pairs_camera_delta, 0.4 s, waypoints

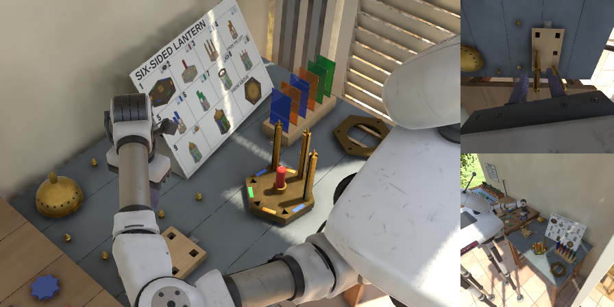R -170 87 1181, -1 70 72, 89 33 -30, 36. Base. Camera 1123, 1 -69 -72

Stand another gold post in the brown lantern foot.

position x=-1 y=+37 z=+40 rotation rx=+0.3 ry=-0.7 rz=-0.4
